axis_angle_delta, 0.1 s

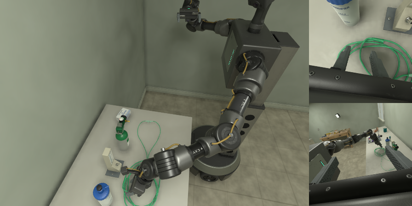R 397 -72 500, -10 99 -7, 99 10 -4, 110. L 540 758 69, 46 12 -88, -2 -99 -14, 45. Camera 394 1014 861, 13 -70 -70, -98 -19 1

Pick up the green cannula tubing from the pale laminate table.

right position: 0.0 0.0 0.0
left position: 0.4 0.1 -1.2; rotation: 0.12 -0.86 0.50 0.1; gripper: 1.9
